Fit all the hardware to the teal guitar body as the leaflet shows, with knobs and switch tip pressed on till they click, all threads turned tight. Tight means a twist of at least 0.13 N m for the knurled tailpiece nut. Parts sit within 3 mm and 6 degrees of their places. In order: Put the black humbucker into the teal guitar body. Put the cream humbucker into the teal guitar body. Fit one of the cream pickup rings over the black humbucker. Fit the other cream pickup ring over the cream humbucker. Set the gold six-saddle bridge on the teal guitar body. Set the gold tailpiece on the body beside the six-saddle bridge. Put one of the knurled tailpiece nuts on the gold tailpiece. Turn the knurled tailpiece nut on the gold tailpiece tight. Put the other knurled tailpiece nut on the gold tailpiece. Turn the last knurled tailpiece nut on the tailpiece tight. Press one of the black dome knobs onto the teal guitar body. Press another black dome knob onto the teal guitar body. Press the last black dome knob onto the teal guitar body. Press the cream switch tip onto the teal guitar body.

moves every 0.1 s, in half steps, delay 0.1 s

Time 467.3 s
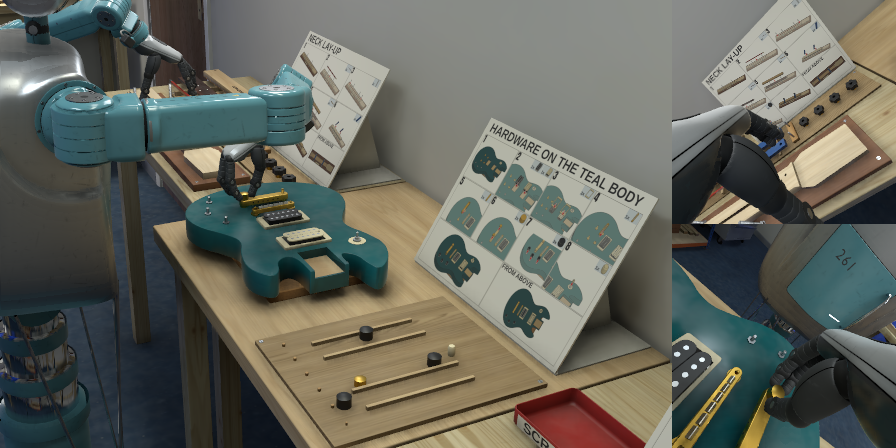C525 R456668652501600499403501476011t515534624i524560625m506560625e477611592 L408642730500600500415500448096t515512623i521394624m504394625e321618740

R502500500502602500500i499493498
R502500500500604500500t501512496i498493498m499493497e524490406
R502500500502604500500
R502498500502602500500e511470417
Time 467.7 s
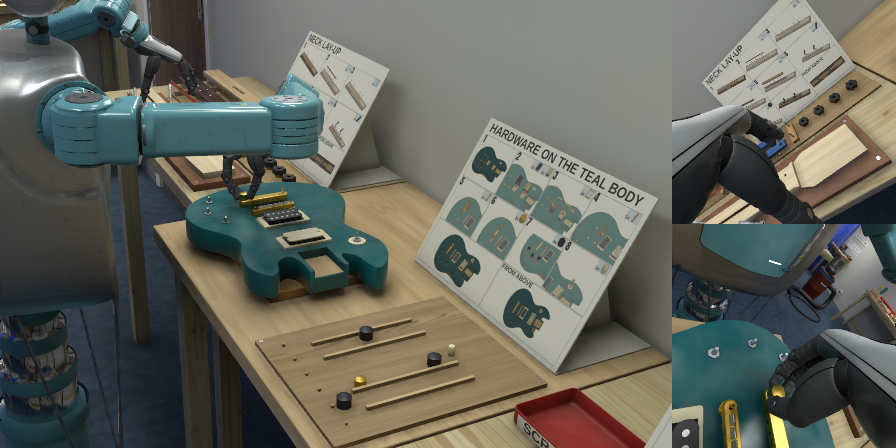C525 R456669652502600499413502549009t515535623i524559625m506559625e481610573 L408642730500600500415500448096t515512623i521394624m504394625e321618740

R502498500502598502500
R502500502502586502500e499444456
R502498500502572500500
R502498500502564500500e491438493
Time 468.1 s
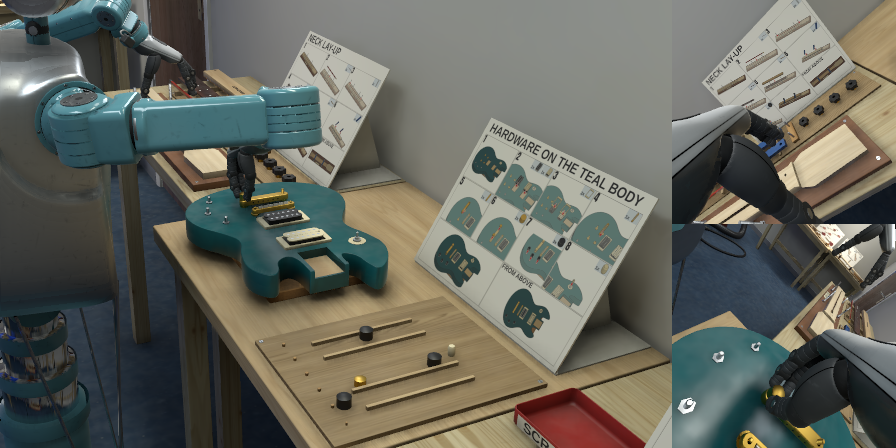C525 R456668651500600499459501591009t515535623i524559625m506559625e481599564 L408642730500600500415500448096t515512623i521394624m504394625e321618740

R502500500500562500500
R502500500500562500500
R502498500500562500500
R502500500500570500500
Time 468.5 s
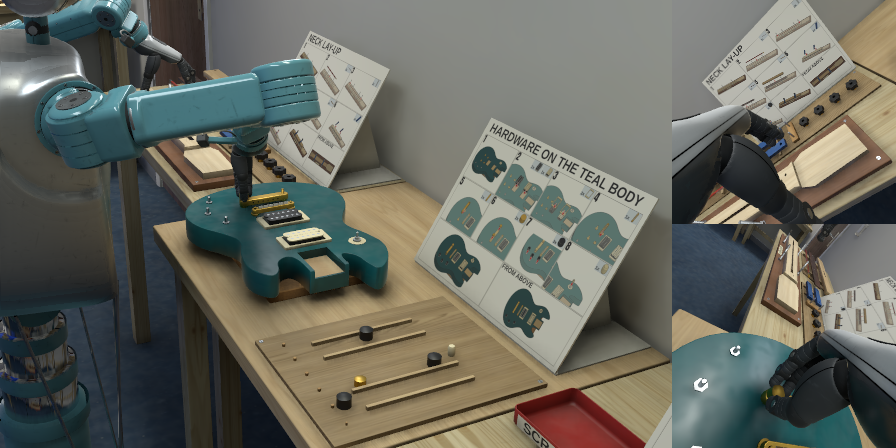C525 R455668651499600499503501600009t515535624i524559625m506558625e480594564 L408642730500600500415500448096t515512623i521394624m504394625e321618740

R502500502500584498500
R502498502500598498500e500518558
R502498502502604500500
R502498502502604500500e484508593
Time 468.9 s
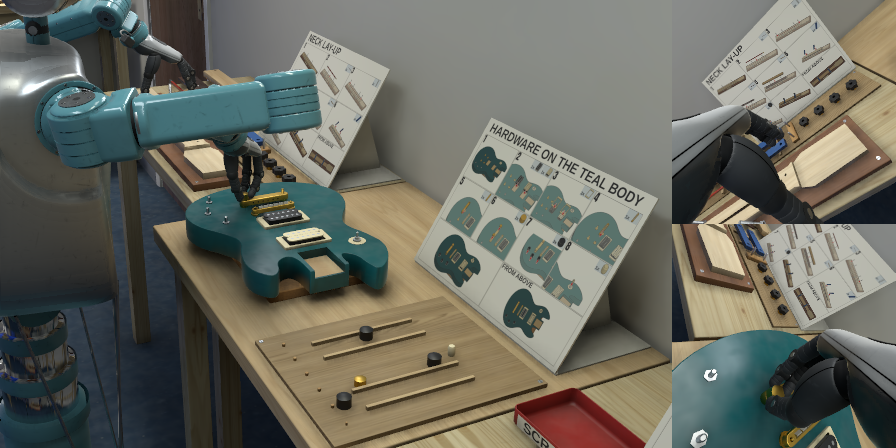C525 R455669652499600499565501576009t515535624i524558625m506558624e481599575 L408642730500600500415500448096t515512623i521394624m504394625e321618740

R502498500500604500500m500496498
R500498500500588498500
R500498500498550498500
hold
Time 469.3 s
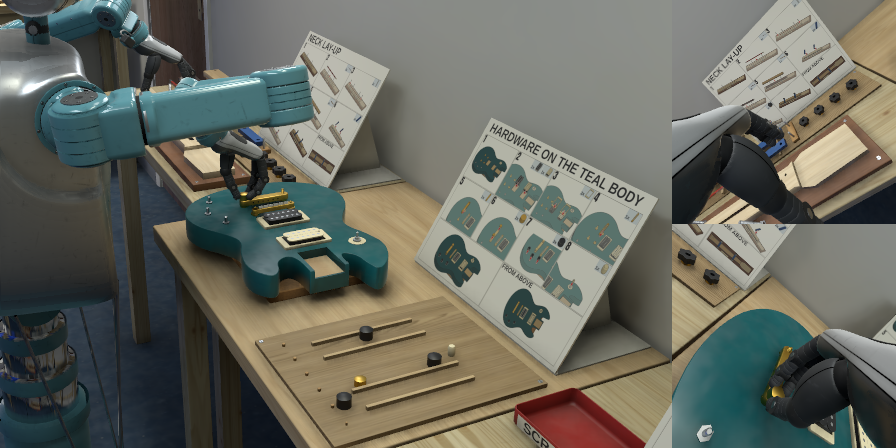C525 R455669652499600500596501527009t514534624i523558625m506558624e477602591 L408643731500600500415500448096t515512623i521394624m504394625e321618740

hold
hold
Rt502508498i499496499m500497499
R502498498500498500500t500501500i500499500m500499500
Rt500499500i500501500m500501500
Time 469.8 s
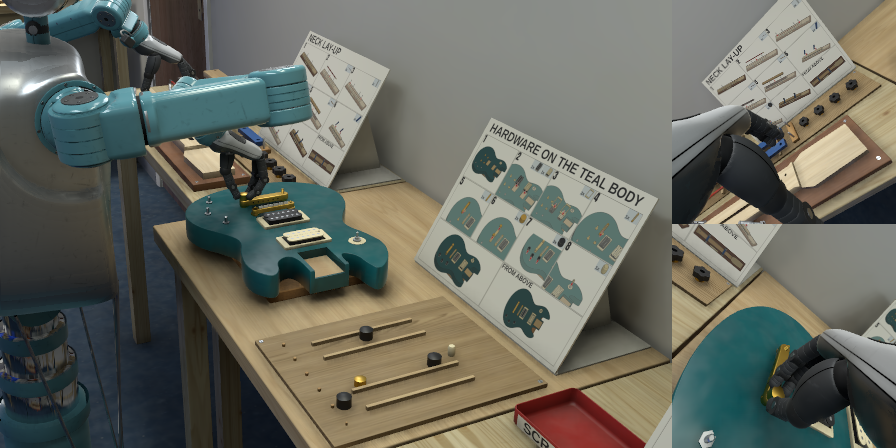C525 R455668652499600500596501526010t514534624i523558625m506559625e477602591 L408642730500600500415500448096t515512623i521394624m504394625e321618740

R502500498500492500500t500499500i500502500m500502500
R502500498498458500500t500499500i500503500m500503500e512484463
R502500500498420500500t500498500i500503500m500503500
R500500498500402502500t500497500i500503500m500503500e520484408
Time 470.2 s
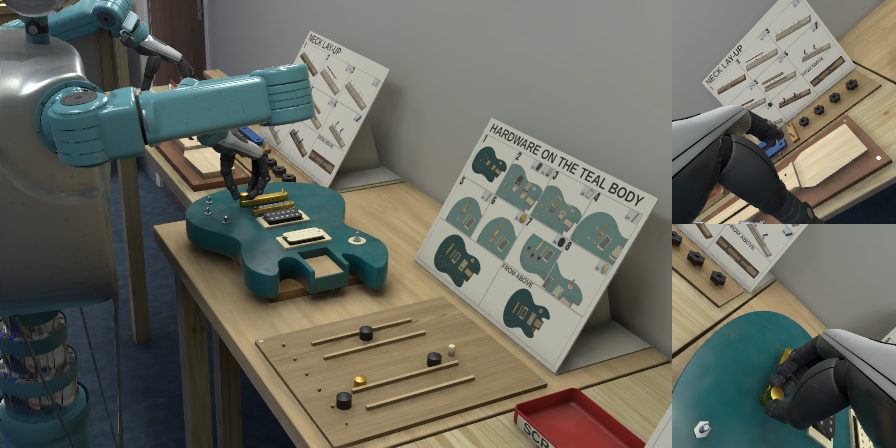C525 R456668652500600499589501545015t514531624i524561625m506561625e478601588 L408642730500600500415500448096t515512623i521394624m504394625e321618740

R500500498500396502500t500497499
R500500498500394500500t500499499i500503500m500502500e510484409
R500502498500398500500t501500500m500502500
R500500500500414502500t501500501e496464464
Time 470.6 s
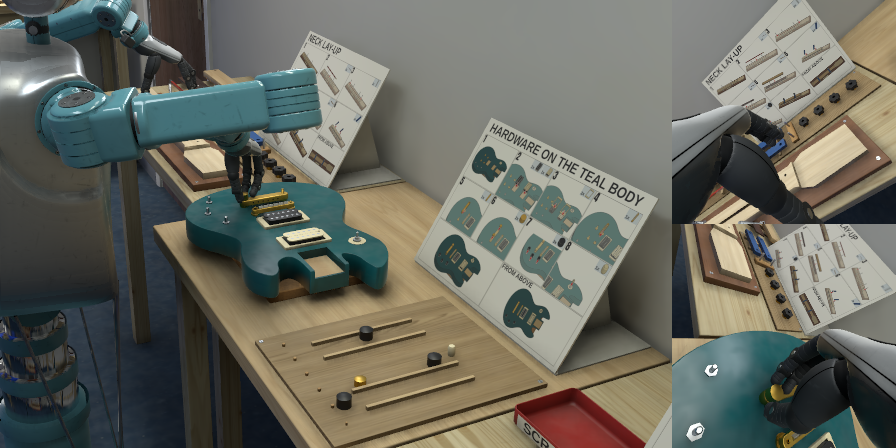C525 R456669651500600498526502597020t514529624i524564625m506564625e481596566 L408642730500600500415500448096t515512623i521394624m504394625e321618740

R500498502500430502500i500501500
R500498502502438502500m501501500
R502500502502442502500t501500500
R502500502500442500500e508530493
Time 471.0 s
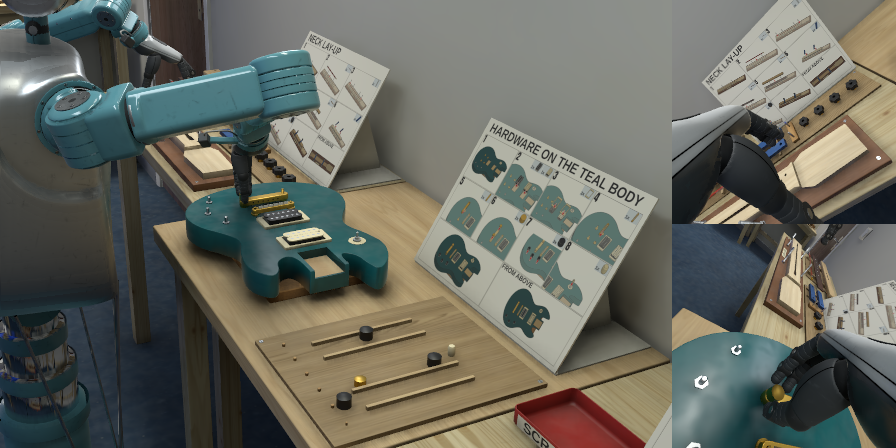C525 R456668651500600499484501599022t514528625i524565625m506565625e480591565 L408642730500600500415500448096t515512623i521394624m504394625e321618740

R500498502500442500500e513572491
R500500500500440502500e512588497
R500500500500426500500
R500502500500408500500
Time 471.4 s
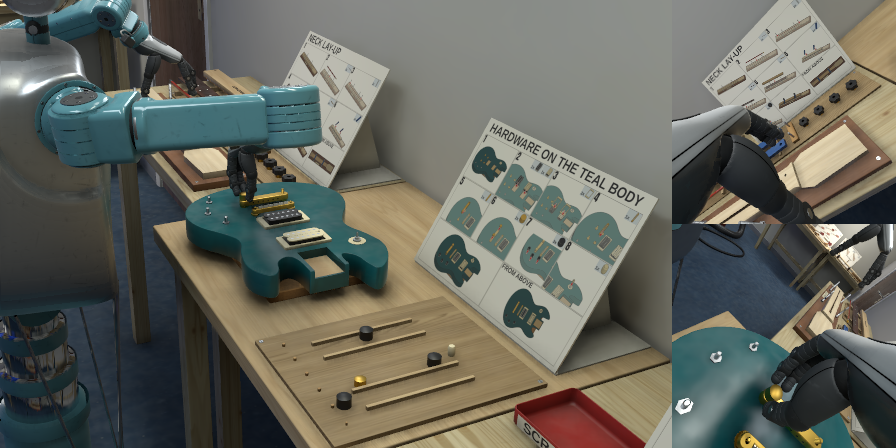C525 R456668652500600499437501577022t515529624i524565625m507565625e482605566 L408642730500600500415500448096t515512623i521394624m504394625e321618740

R500500502500398500500
R500502500500396500500
R498500500500396498500
R498500502500396498500e474502596
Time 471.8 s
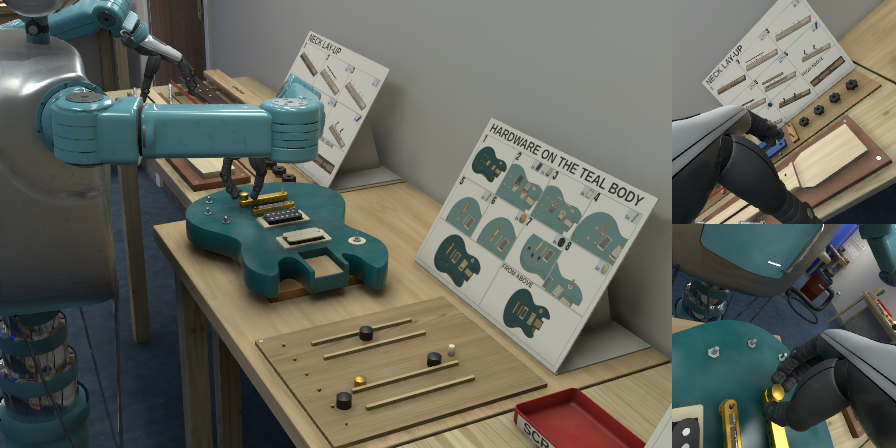C525 R456668652500600500401500513022t515529624i524565625m507565625e480613582 L408642730500600500415500448096t515512623i521394624m504394625e321618740

R498500502498396498500e468488594
R500502502498402498500
R502500500500434496500e475488554
R502500500500474496500
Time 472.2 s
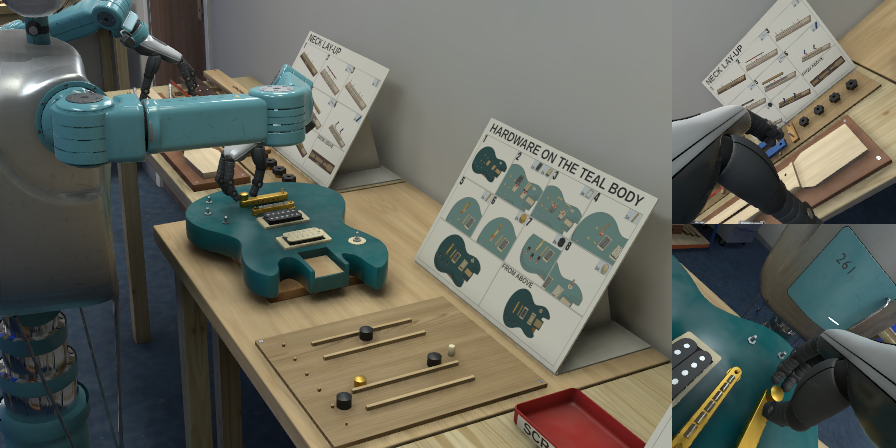C525 R455668652499600500412499453022t515529624i524565625m507565625e475612596 L408642730500600500415500448096t515512623i521394624m504394625e321618740

hold
hold
R500502502t500503500i500498500m500499500
R500504500t500505500i500495500m500496500
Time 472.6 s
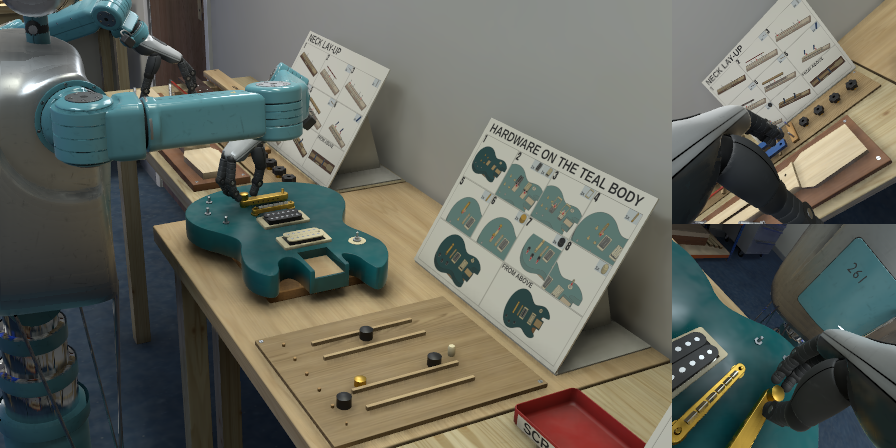C525 R456668652501600500414501449022t515529624i524565625m507565625e474611599 L408642730500600500415500448096t515512623i521394624m504394625e321618740

Rt500505500i500495500
Rt500505500i500495500m500496500
R500500500498502500500t500505500i500494500m500496500
R500502502498508500500t500505500i500499500m500501500
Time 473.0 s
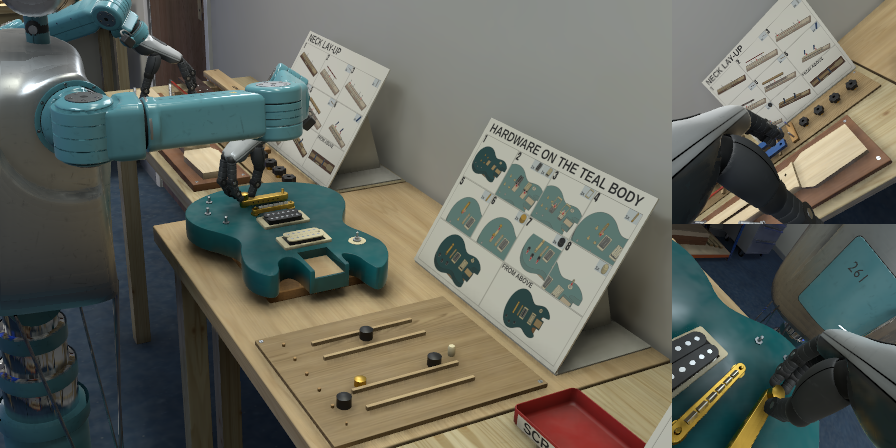C525 R456668652501600500414501449012t515533625i524560626m507561625e474611599 L408642730500600500415500448096t515512623i521394624m504394625e321618740

R500502500500542500500t500504499i500498499m500499500
R502502500502578500500t501508497i499496498m499497498e530502436
R502502498502596500500t502511496i498493498m499494498
R500502500500600502500i498493498e528496414
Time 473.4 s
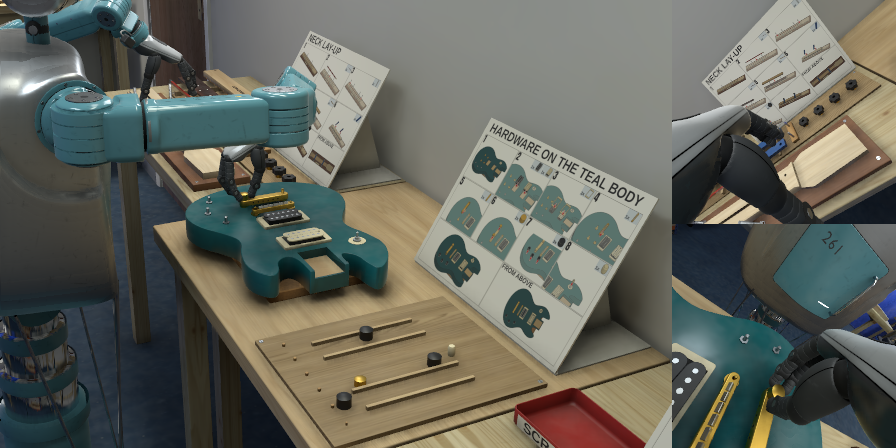C525 R456669652502600499400502494009t513536624i524559626m506561625e478611588 L408642730500600500415500448096t515512623i521394624m504394625e321618740

R500500500502602502500
R500500502502602502500t506511497m500494498
R502500502502602500500i498493498e511472419
R502500502502600500500
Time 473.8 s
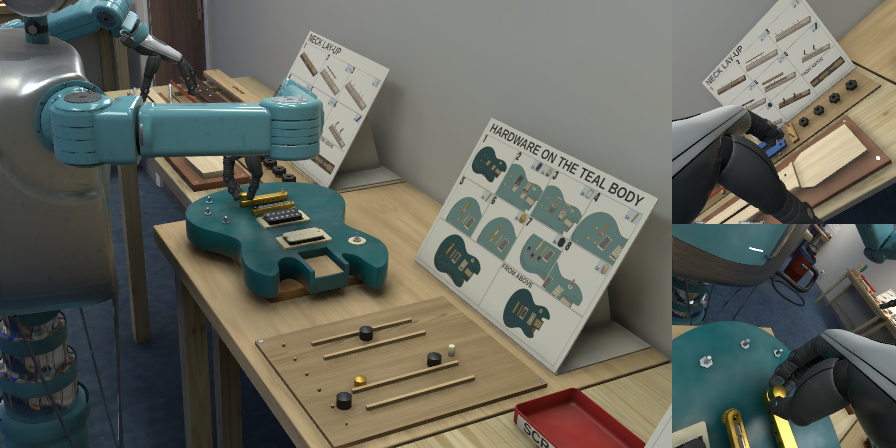C525 R456669651501600499417501556009t512536624i524559626m506560625e481610574 L408642730500600500415500448096t515512623i521394624m504394625e321618740

R500500500502586502500e499442456
R500500500502572502500t508509497i498493497m500499499
R500500502500564500500t509510497
R502500500500562500500t508511497i498494498m500497499e496474494
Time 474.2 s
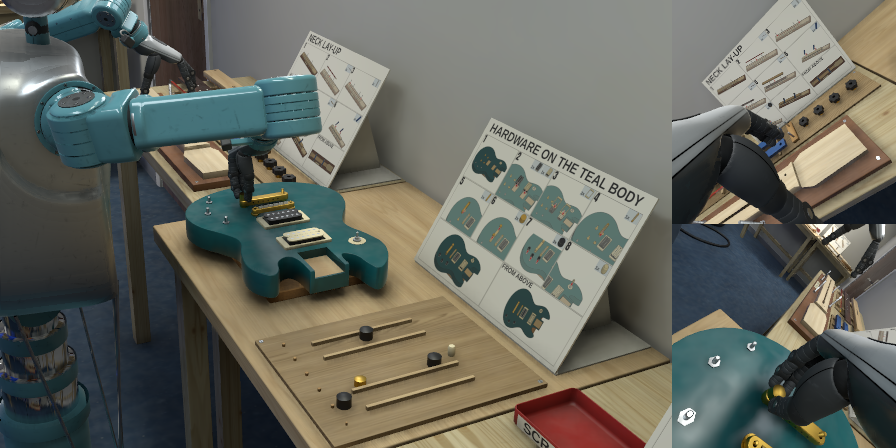C525 R455669651500600499468501595009t512535624i524558625m506560624e481596564 L408642730500600500415500448096t515512623i521394624m504394625e321618740

R502500502500562500500m500496499e503516488
R502500502500564500500t509512496e507556489
R502500502502552500500i498492497
R502498502502528500500
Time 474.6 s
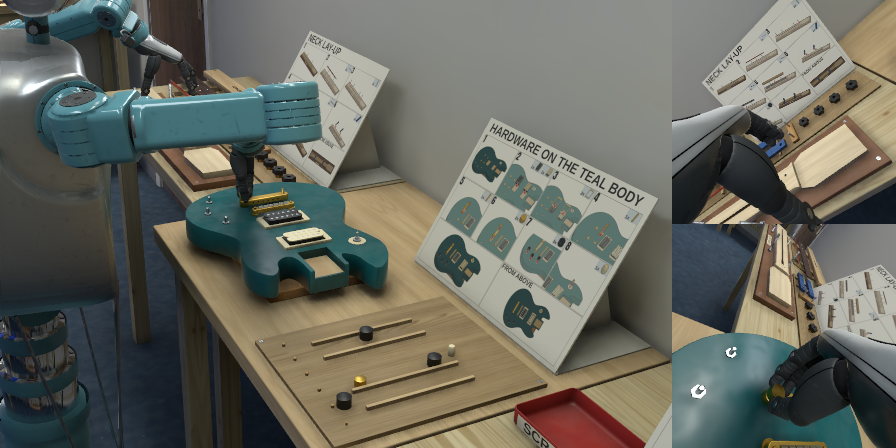C525 R455669651499600499509501600009t513535624i524559626m506559625e481602562 L408642730500600500415500448096t515512623i521394624m504394625e321618740

hold
hold
hold
R502500502500502500500t506519493i498490496m500494497
R502500502500506500500t506525490i498486495m499491496
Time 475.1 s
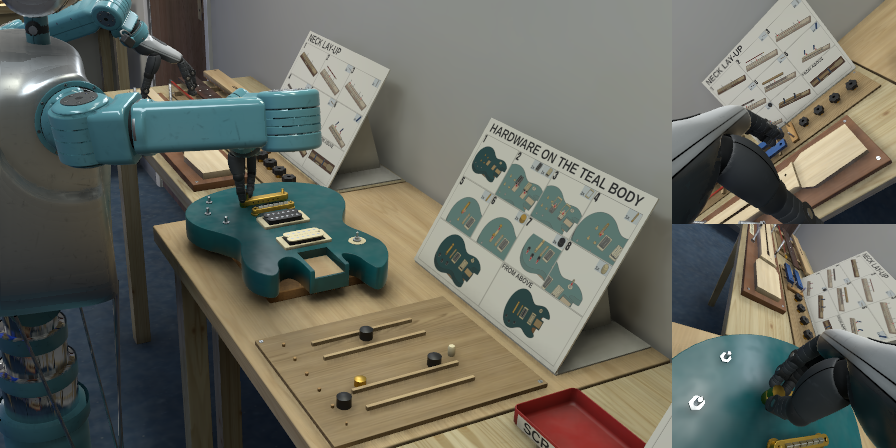C525 R455669651499600500513500599009t515535624i524558625m506559625e481603562 L408642730500600500415500448096t515512623i521394624m504394625e321618740

R502498502500526500500m499490496
R502498502500550500500i497487495
R502498502500562500500t507525490m500491496
R502498502498564498500t508525489
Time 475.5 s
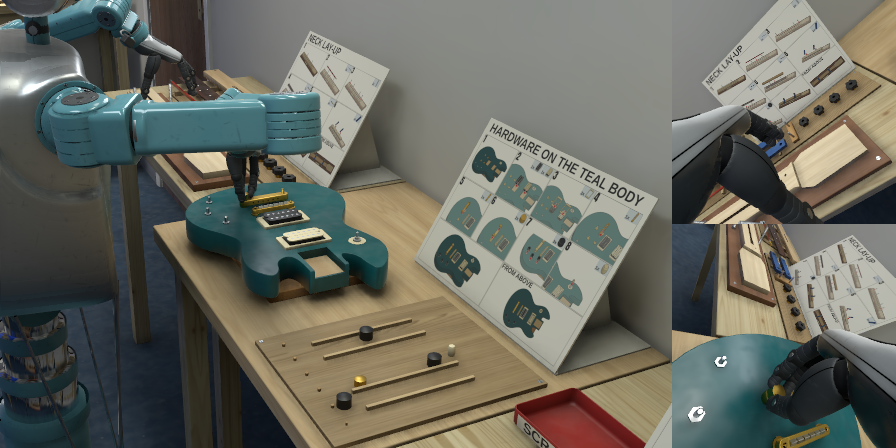C525 R455669651499600500536500593007t513536624i525557625m505559625e482606566 L408642730500600500415500448096t515512623i521394624m504394625e321618740

R504500502498564498500
R504500502500566500500
R506500500500566500500t514525489m499488494e490508561
R506500500498566500500
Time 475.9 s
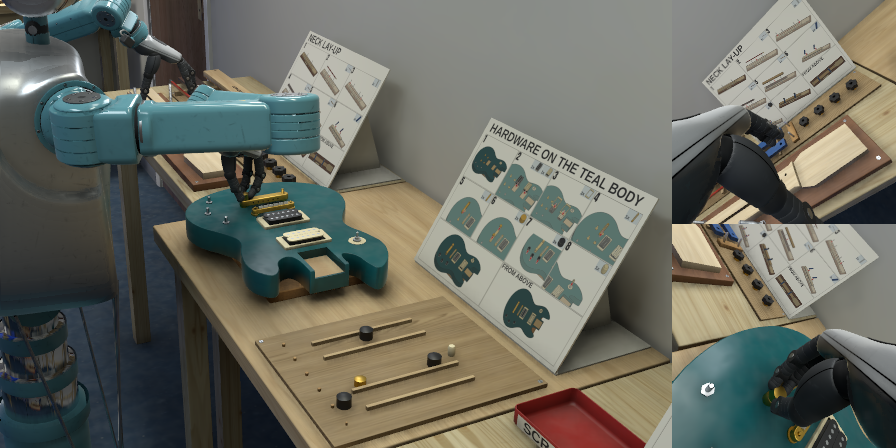C525 R455669652499600501574500568006t508537623i524554624m506561625e481608578 L408642730500600500415500448096t515512623i521394624m504394625e321618740

R506500500498568498500t518525489i497491496
R506498498498564498500
R508498495498540500500t511524489i498494497m500486494
R507500491498516500500t497520491i499494497m500485494
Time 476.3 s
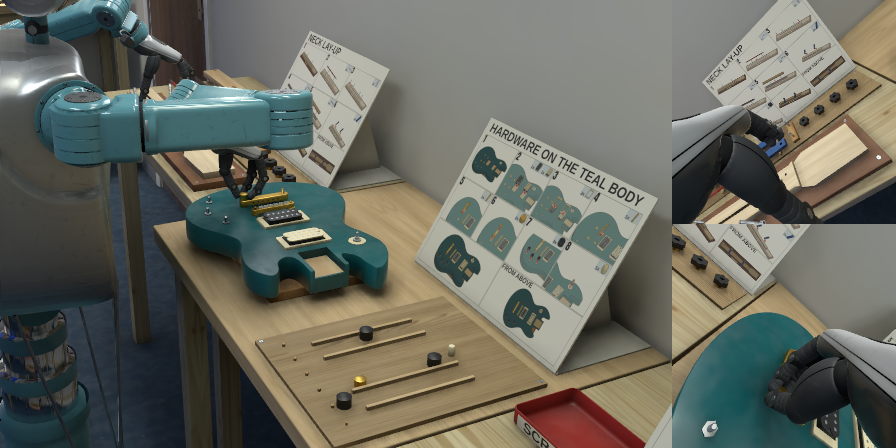C525 R455669653500600502595500530000t524545621i523552624m505560625e478611589 L408643731500600500415500448096t515512623i521394624m504394625e321618740

R499500492498504500500t493511495m500490496
Ri498491496
Rt495508496
R497500492t494502500i499495498m500496498
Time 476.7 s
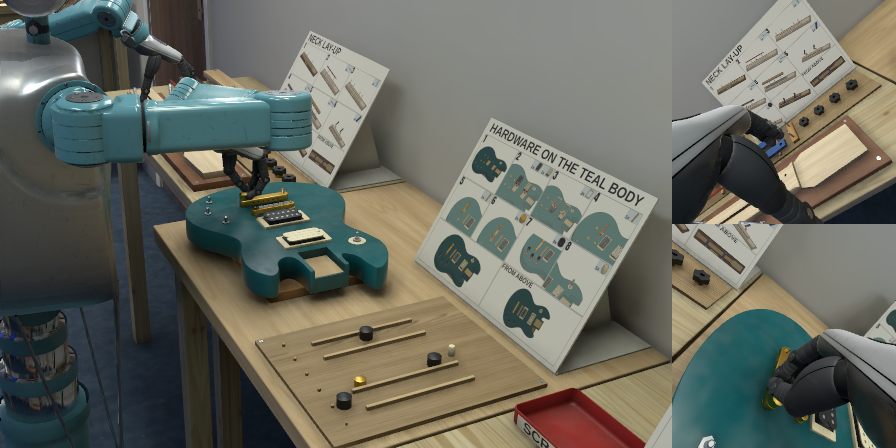C525 R456669653500600502596500526000t526551619i523555624m505556624e478611589 L408643731500600500415500448096t515512623i521394624m504394625e321618740

Rt491488504i501504500m501504500
Rt490479505i501510501m501509501
R497502492496492500500t489476505i501510501m501509501e502490496
R497504492496458500500t487473506e512482465
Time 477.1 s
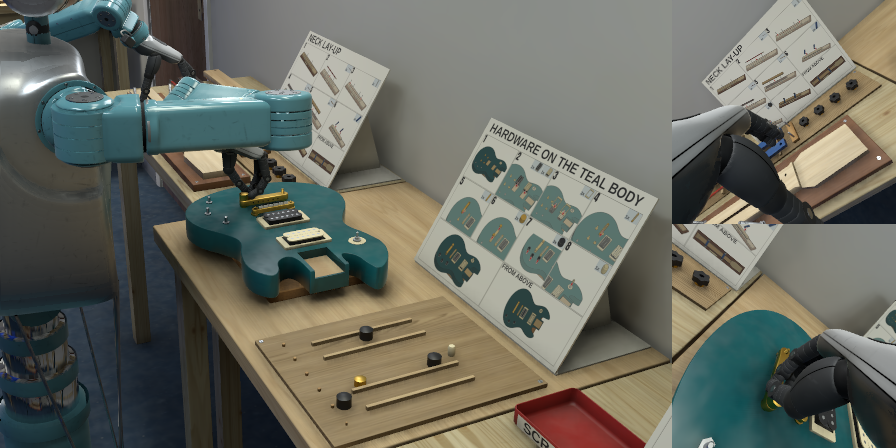C525 R456668653500600502596499528002t525546619i524563625m506563625e478610589 L408643731500600500415500448096t515512623i521394624m504394625e321618740

R495506488496420500500t485472506e521484424
R499504490498402500500t485479502e523484400
R502502496498396500500t497498500e514484405
R500500500498396500500t503507499
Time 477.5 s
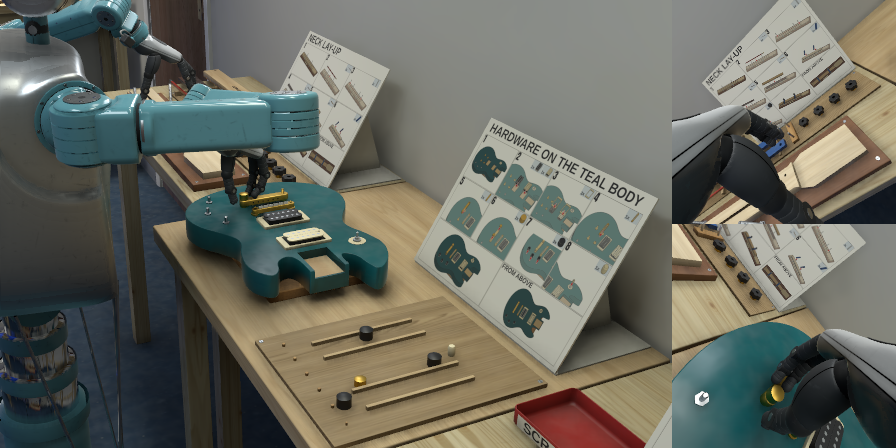C525 R456669652500600500560500580032t510518625i524565625m506566625e481607572 L408642730500600500415500448096t515512623i521394624m504394625e321618740

R500500498498398502500t505509500
R502500498500408502500t504506500m500500501e497466460
R502500500500420502500t502503500
R502500502500426500500
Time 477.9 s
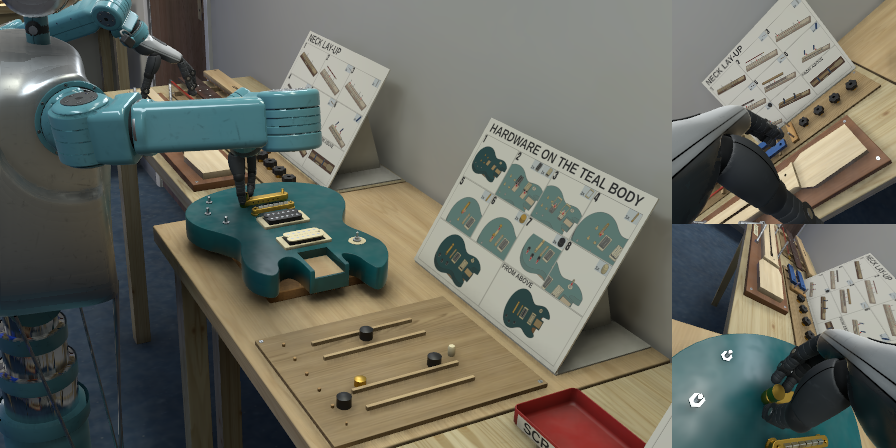C525 R455669651500600499504501600023t515527625i524565625m506565625e481603563 L408642730500600500415500448096t515512623i521394624m504394625e321618740

R502500502500430500500
R502500502500430500500e503532510
R502500502500424502500e503564518
R500502500500414502500
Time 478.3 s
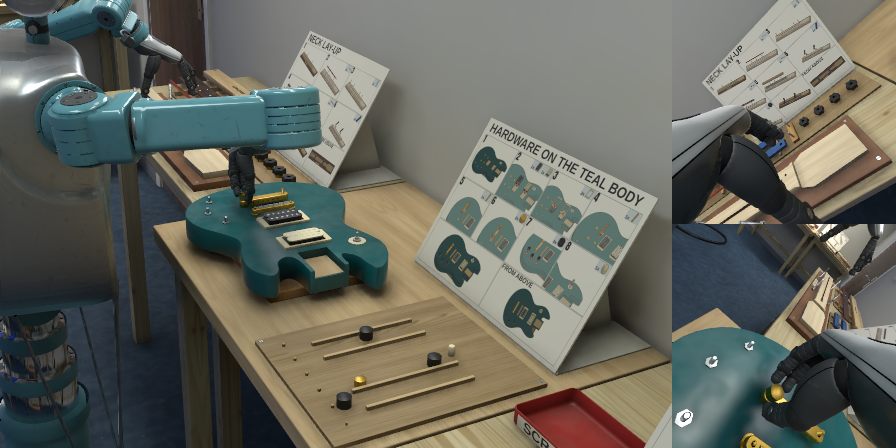C525 R456669652500600499447501585022t515528624i524565625m506565626e482606564 L408642730500600500415500448096t515512623i521394624m504394625e321618740

R498500500500418500500
R498498500502450500500
hold
R500502500500498500500
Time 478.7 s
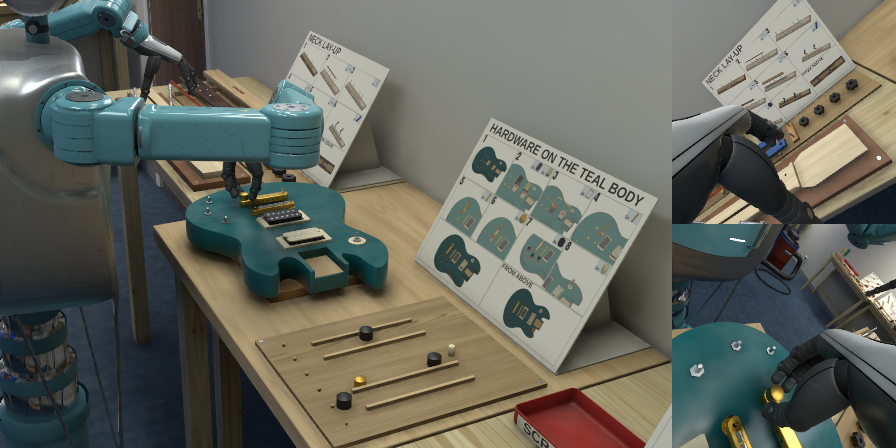C525 R456668652500600500419500558022t515528624i524565625m506565626e481612570 L408642730500600500415500448096t515512623i521394624m504394625e321618740

R500502500
hold
Rt500504500i500497501m500495500
Rt500505500i500496501m500494500
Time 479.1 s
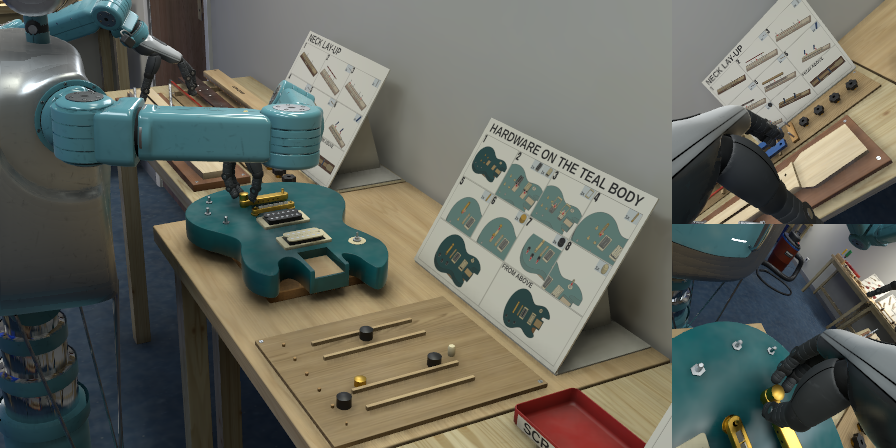C525 R456669652500600499419500558021t515529624i524565625m506565626e481612570 L408642730500600500415500448096t515512623i521394624m504394625e321618740

R500498500t500505500i500495500
R500498500500502498500t500505500i500493500m500494500
Rt500505500i500493500m500494500
Rt500501499i499498499m500498499
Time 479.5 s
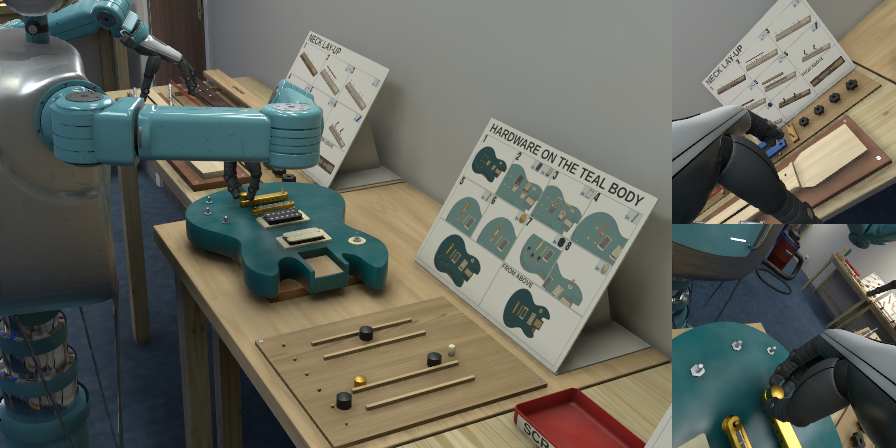C525 R456668652501600499419501559012t515533625i525559627m506559627e481611570 L408642730500600500415500448096t515512623i521394624m504394625e321618740

R502500498500512500500t501506498i499497498m500498498
R502502498500548500500t501511496i498495497m500496496
R502500498500576500500t501513496i499494498m500494497e503466454
R500498498502582500500t502511497i499493498
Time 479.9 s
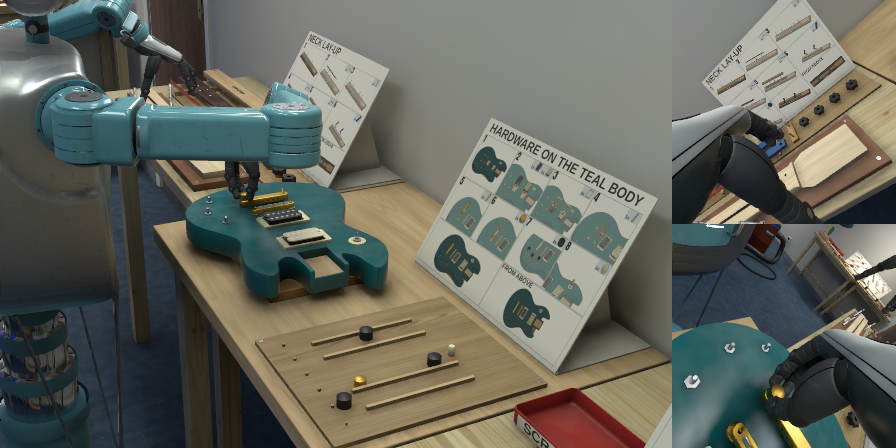C525 R456669652501600499441501580010t514535624i524559626m506559625e482608565 L408642730500600500415500448096t515512623i521394624m504394625e321618740

R500498500502578500500m500493497
R500500500500574500500e501498478
R500500500500576500500t505510497m499492497e501544486
R502498500502574500500t507509498i498497499m499493498e500558494
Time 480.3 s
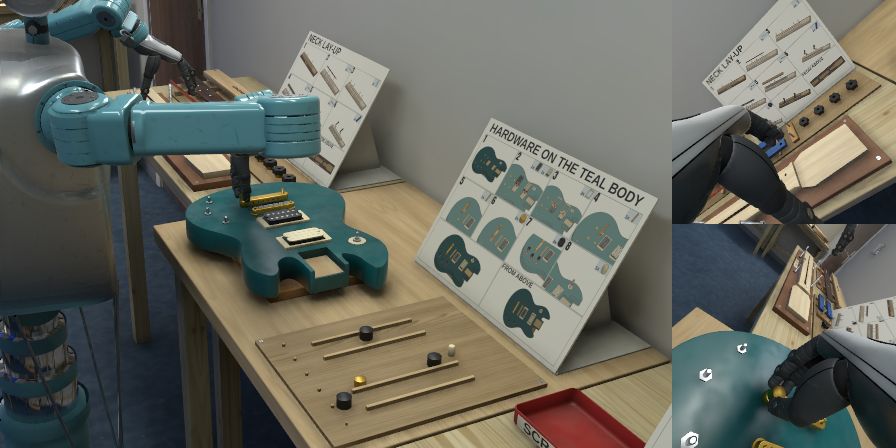C525 R455669651500600498492502600008t510535624i525556625m507560625e482608561 L408642730500600500415500448096t515512623i521394624m504394625e321618740

R504498502502550500500t509510497i498497499m499492497
R504500500502520502500t510510497m499491496
R498498500i498493497m500496498
R498498500500500500500
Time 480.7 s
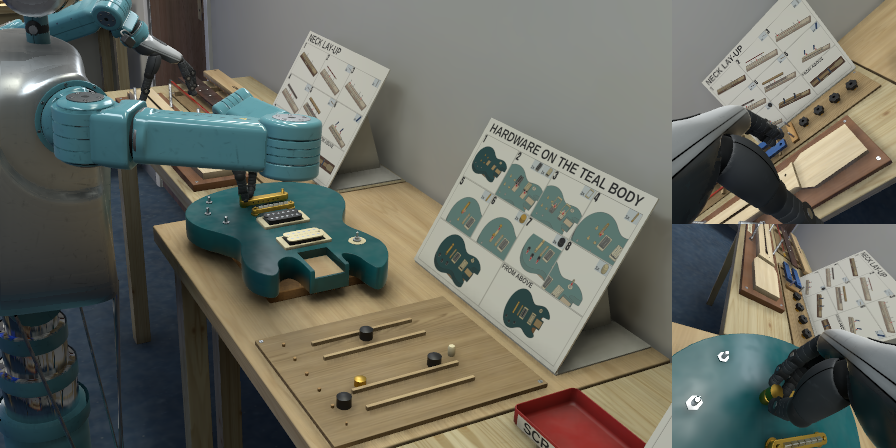C525 R456669651499600500514500599007t512536624i524559626m506556624e481612560 L408642730500600500415500448096t515512623i521394624m504394625e321618740

hold
Rt509513496i498491497m500496498
Rt510521492i497487495m499492496
R498500500500504500500t511524490i497486494m499491495
R498498500500526500500t511524490i497485494m499490495
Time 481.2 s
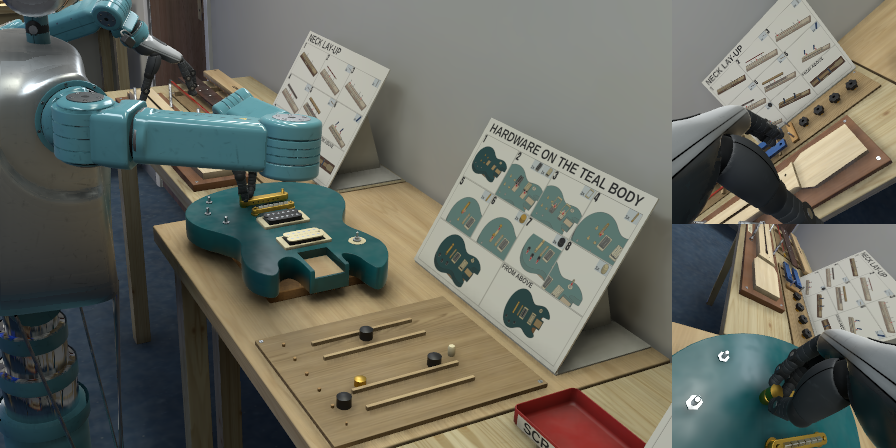C525 R456669651500600500515500599006t512536623i524559625m506555624e481613560 L408642730500600500415500448096t515512623i521394624m504394625e321618740

R498498500500550500500m500492496
R496498500500562500500i496485494
R496498502500564500500
R496498502500564500500t514522491i495484494m500495498
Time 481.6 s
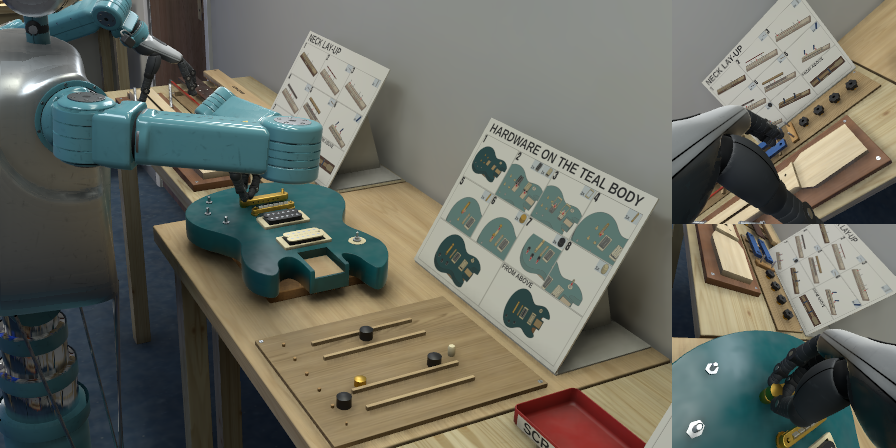C525 R456669651499600500552501585003t510538623i526558625m506553623e481616567 L408642730500600500415500448096t515512623i521394624m504394625e321618740

R496498502500566500500e494508565
R498498504500566500500t515523490i494483493m500494497
R498498504500564500500
R498498502500564500500t517523490i494484493m500493497e483498569
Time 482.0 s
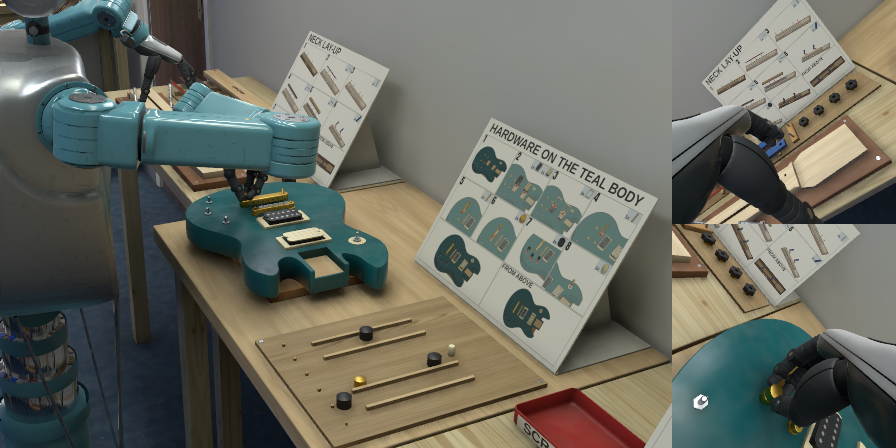C525 R455669651499600500584501553004t509539623i526558626m505556624e480618580 L408642730500600500415500448096t515512623i521394624m504394625e321618740

R500498502500562498500e484476565
R502498502498542498500e487474547
Rt518523490m500489495
R500500502500506500500
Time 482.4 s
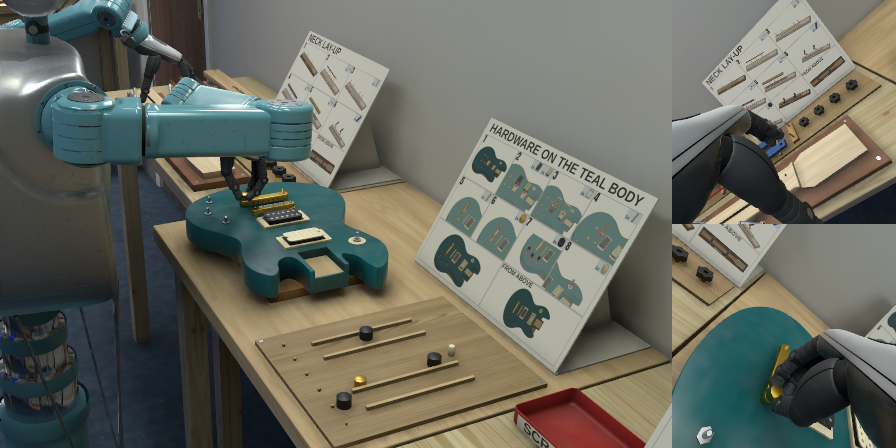C525 R455669651499600500596501528005t509538623i524559625m506557625e478615588 L408642730500600500415500448096t515512623i521394624m504394625e321618740

hold
hold
Rt513518493i498488495m499492496
R500498502t505506499i499496499m500497499e500490504
Rt500499500i500501500m500501500e500484504
